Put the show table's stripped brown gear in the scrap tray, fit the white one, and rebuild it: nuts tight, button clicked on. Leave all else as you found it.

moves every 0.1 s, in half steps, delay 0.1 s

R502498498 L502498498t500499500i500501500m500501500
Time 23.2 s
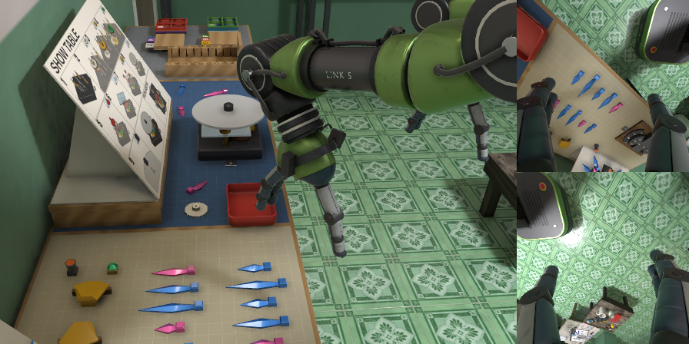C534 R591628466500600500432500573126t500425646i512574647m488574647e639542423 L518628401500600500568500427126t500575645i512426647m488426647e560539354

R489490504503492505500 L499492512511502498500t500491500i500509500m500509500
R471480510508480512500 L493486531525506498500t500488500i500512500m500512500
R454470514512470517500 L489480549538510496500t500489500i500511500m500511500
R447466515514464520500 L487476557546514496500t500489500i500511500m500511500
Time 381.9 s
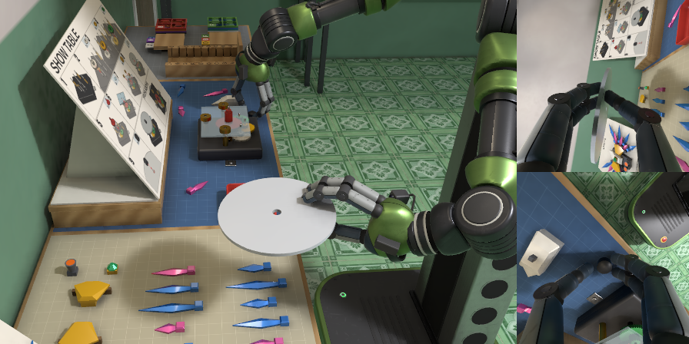C534 R497657547500600500582500443025t500478645i512520647m488520646e589564547 L521617400409483537484598507000t500509644i512493646m488494646e598563448

Rt500504500i500495500m500495500
Rt500504500i500495500m500495500
Ri500495500m500495500
Ri500497499m500498499
R502500500t500510496i500492497m500492497
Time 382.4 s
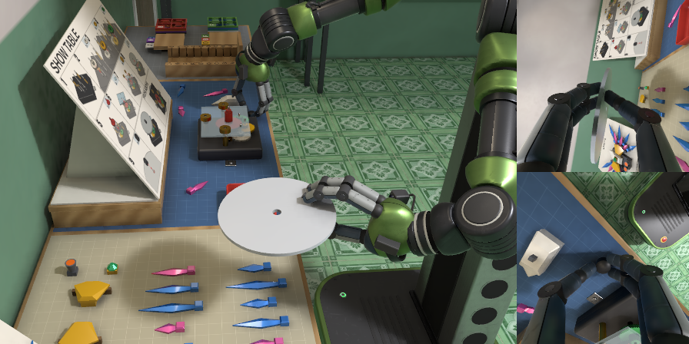C534 R497657547500600500582500443015t500482645i512514647m488514647e589564547 L521617400409483536484598507000t500509644i512493646m488494646e598563448

Rt500518492i500487494m500487494
Rt500520490i500485493m500485493
Rt500519491i500484493m500484493
Rt500518492
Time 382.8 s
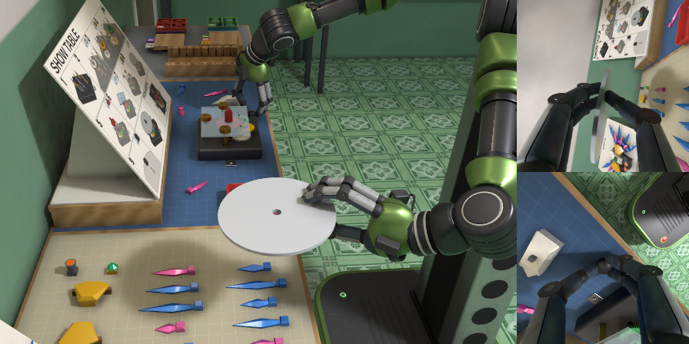C534 R498657547500600500582500443011t500485644i512513646m488513646e589564547 L521617400409483537484598507000t500509644i512493646m488494646e598563448

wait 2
R502480500
R502456500
R502426500
R500402498 L500500508500502500500
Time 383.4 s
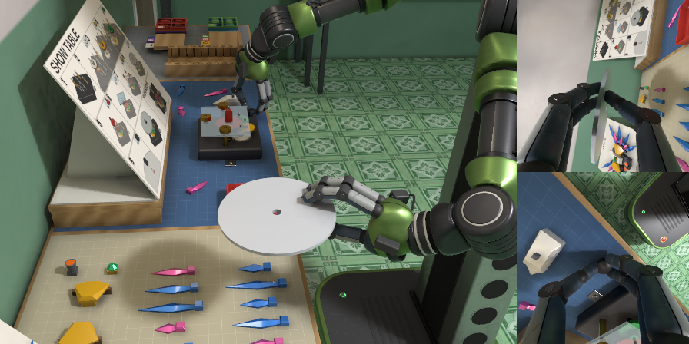C534 R497655547500600500582500443011t500485644i512512646m488513646e590564547 L521617400409483537484598507000t500509644i512493646m488494646e598563448

R501384496 L490502543500508500500
R500372492 L478508585498518502500
R497368487 L469510616498524502500
R493372478 L466512630498526502500
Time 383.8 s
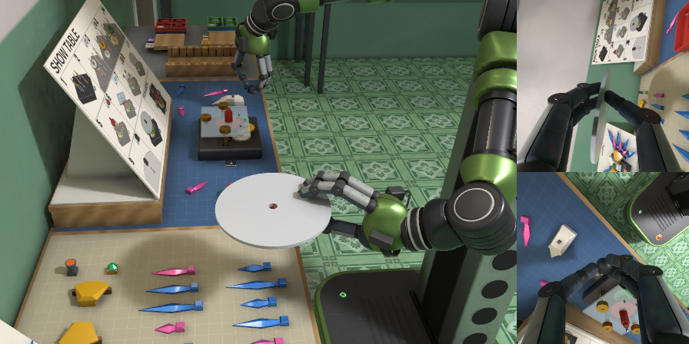C534 R497639547500600500582500443011t500485644i512512646m488513646e596563548 L520618404409483539484599507000t500509644i512493646m488494646e600563449

R483396451 L468512632500526500500
R470426423 L469514635500524500500
R462458397 L472514633500524500500
R456480385 L474514633500522500500
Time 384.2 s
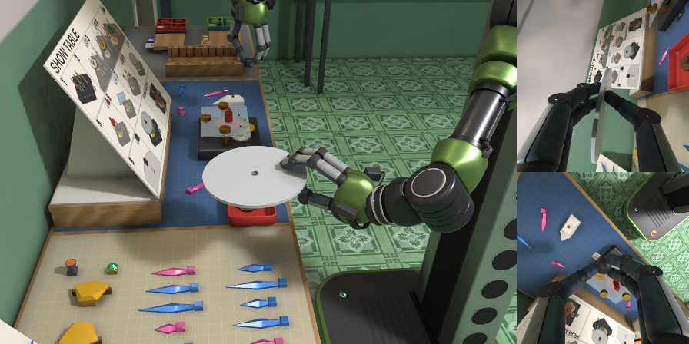C534 R495619540500600500582500443011t500485644i512512646m488513646e593563548 L514620428417483553485598509000t500509644i512493646m488494646e606562451

R458492388 L476514634500520500500
R462496397 L479514637500518500500
R471498420 L481514637500516500500
R480498442 L485514638500514500500
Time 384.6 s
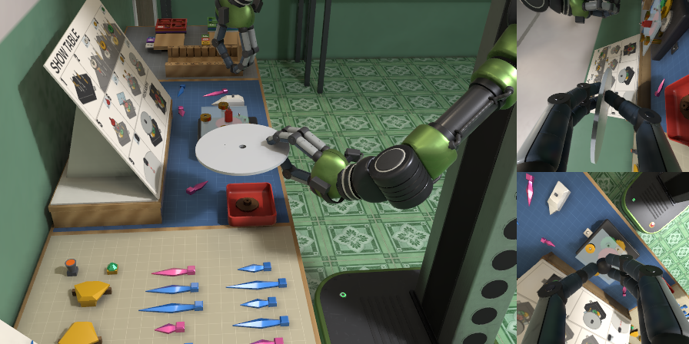C534 R487616521500600500582500443011t500485644i512512646m488513646e581564545 L509623451424482563486598511000t500509644i512493646m488494646e613561447

R491498467 L485514636498514500500
L485514636498512500500
L486514634498512500500
R500500500t500517493i500484493m500483492 L485514630500510500500
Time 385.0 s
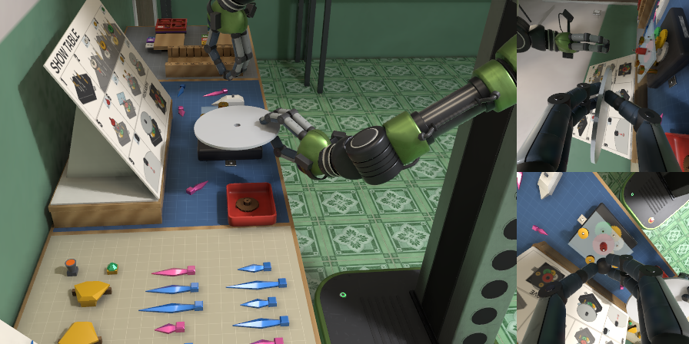C534 R484616514500600500582500443011t500485644i512512646m488513646e576563542 L506625474429483568487598512000t500509644i512493646m488494646e614562437

L484512626
L484510624
L483508621
L484510615498502500500
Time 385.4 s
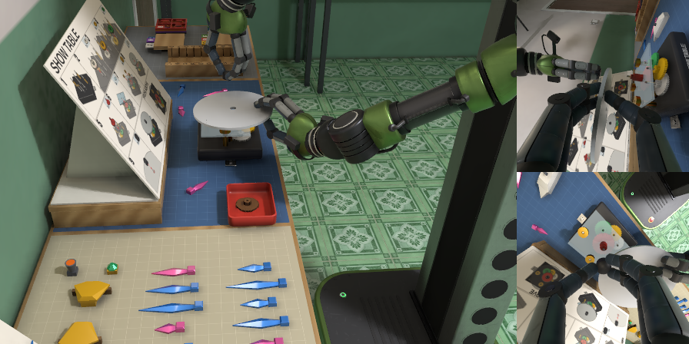C534 R484616513500600500582500443011t500485644i512512646m488513646e576563542 L504627495432482571488598513000t500509644i512493646m488494646e606563433

L487518600
L492526578
L497534551
L499536524
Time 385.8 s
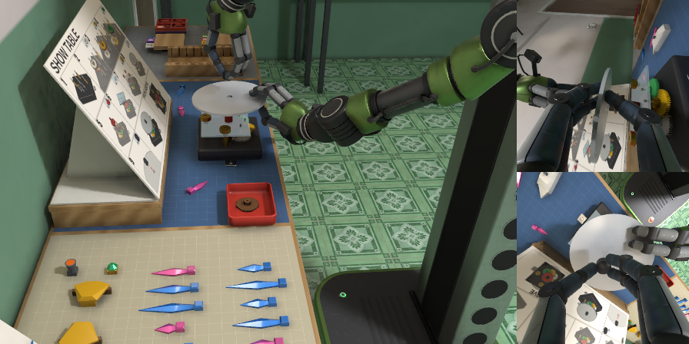C534 R484616514500600500582500443011t500484644i512512646m488513646e576563542 L501630512432483571488598513000t500509644i512493646m488494646e595564436

L500528508
hold
hold
hold
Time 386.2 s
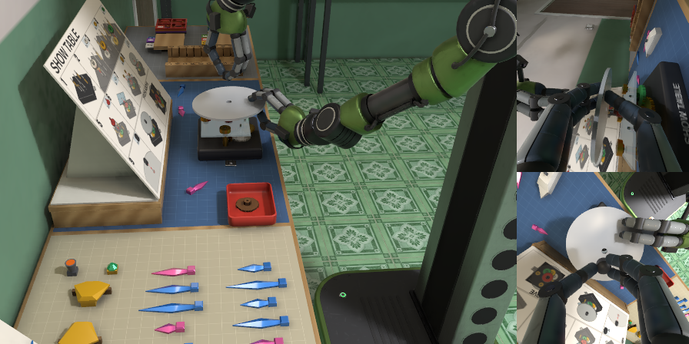C534 R484616514500600500582500443011t500484644i512512646m488513646e576563542 L501635515432483572488599512000t500509644i512493646m488494646e589564440

hold
L502504500
L500510500
L500514500
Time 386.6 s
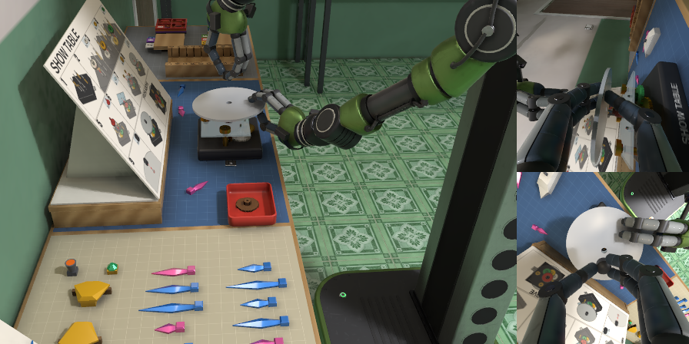C534 R484616514500600500582500443011t500484644i512512646m488513646e576563542 L501636515432483572488599512000t500509644i512493646m488494646e589564440

L500514500
L500510500
hold
hold
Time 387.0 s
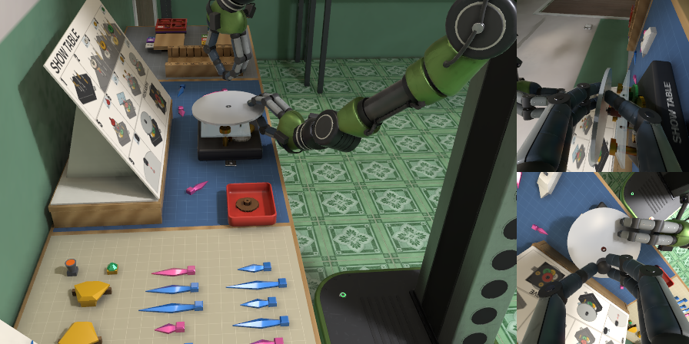C534 R484616514500600500582500443011t500484644i512512646m488513646e576563542 L500638515432483572488599512000t500509644i512493646m488494646e586563442

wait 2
L502502500
L502506500502500502500
L502508500
L502508500
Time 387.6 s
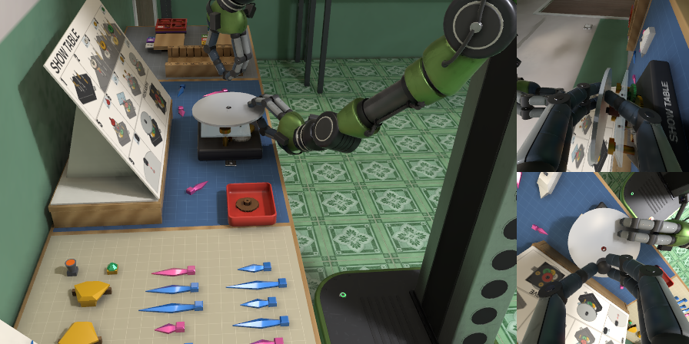C534 R484616514500600500582500443011t500484644i512512646m488513646e576563542 L500639515432483572488599512000t500509644i512493646m488494646e585563443

hold
hold
hold
hold
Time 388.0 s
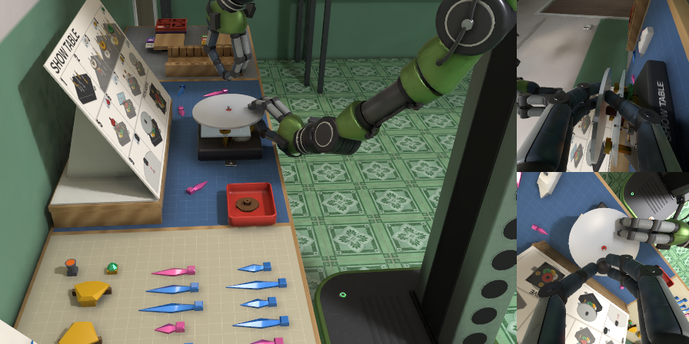C534 R484616514500600500582500443011t500484644i512512646m488513646e576563542 L500640515432482572488598513000t500509644i512493646m488494646e583563444

L502500498
L502502500t500481490i500520489m500518490
Lt500493497i500507497m500506497
L502500500500502500500t500501500i500499500m500499500
Lt500502500i500498500m500498500
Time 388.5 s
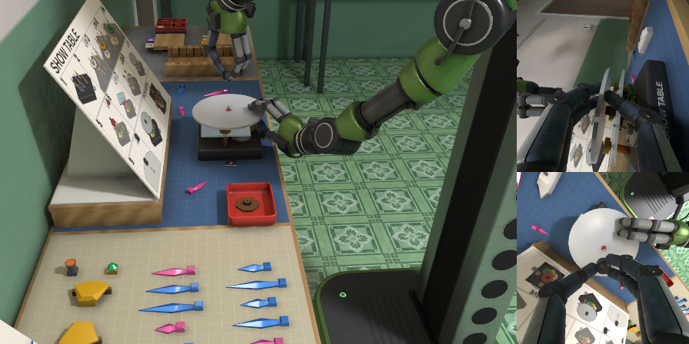C534 R484616514500600500582500443011t500484644i512512646m488513646e576563542 L500640515432482572488598513000t500509644i512493646m488493646e582563445

Lt500503500i500497500m500497500
L502500498500500500500t500504500i500496500m500497500
Lt500506500i500494500m500493500
Rt500516493i500483492 Lt500505501
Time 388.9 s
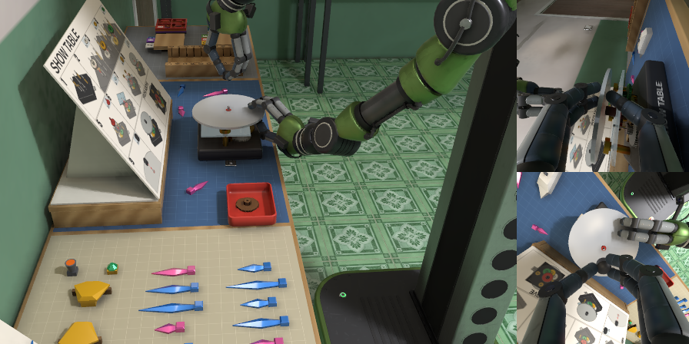C534 R484616514500600500582500443011t500484644i512512646m488513646e576563542 L500640515433482572488598513008t500514644i512488646m488489646e582563444

L502498500t500503501
hold
Lt500501501
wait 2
L516498485i500499501
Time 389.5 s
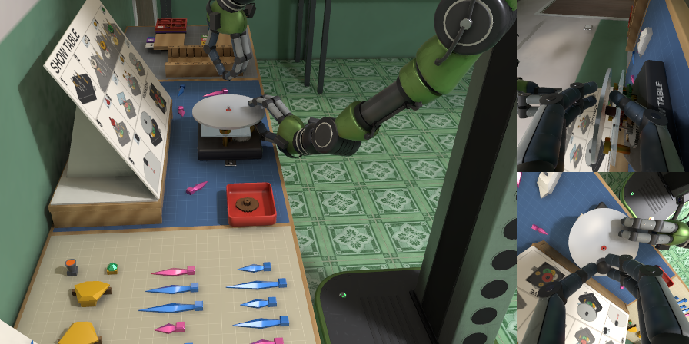C534 R484616514500600500582500443011t500484644i512512646m488513646e576563542 L500640515433482572488598513017t500518646i512484646m488484646e582563444

L529498472
L540498458
L544496451
L549490431
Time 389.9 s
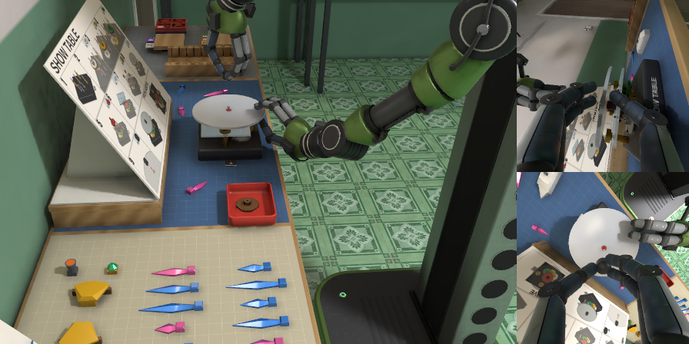C534 R484616514500600500582500443011t500484644i512512646m488513646e576563542 L505640511433483572488598513018t500518646i512483647m488484646e587564441

R502500500 L551480411
R502516500 L551472395
R502534500 L546462387
R502558500 L534452387
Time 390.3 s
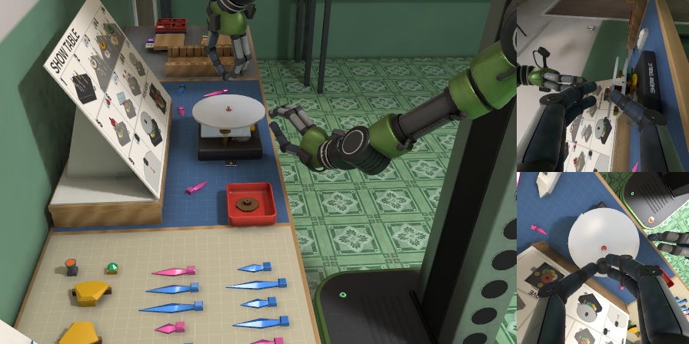C534 R484618514500600500582500443011t500484644i512512646m488513646e576563542 L512637496433482572488598513018t500518646i512483647m488484646e601564433

R502570500 L519442389
R502568500 L502434394
R502554500 L488426399
R502534500 L480422401
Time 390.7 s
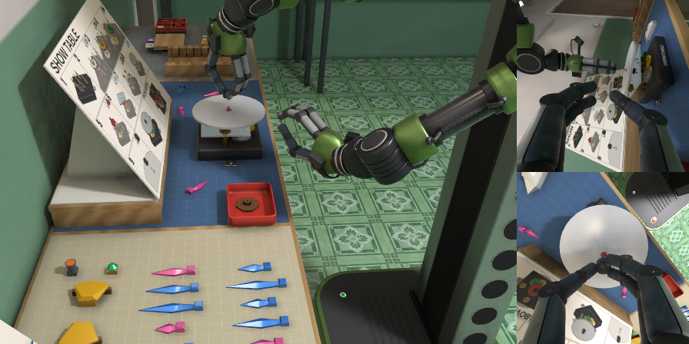C534 R484628513500600500582500443011t500484644i512512646m488513646e575563542 L515627477433483572488598513018t500518646i512483647m488484646e617561436

L476424406
L483444432
hold
hold
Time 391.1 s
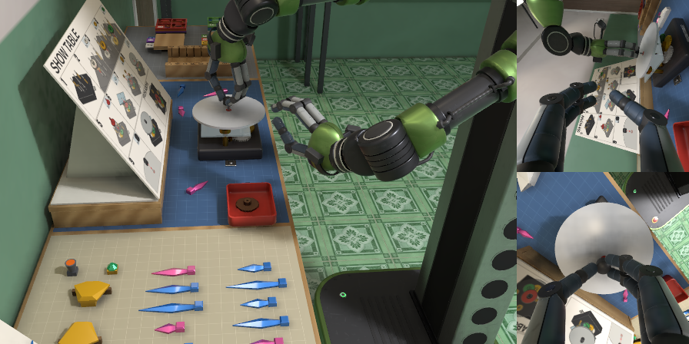C534 R484632514500600500582500443011t500484644i512512646m488513646e575563542 L512617464433483572488599512018t500518646i512483647m488484646e619560445

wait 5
L502498502
hold
hold
hold
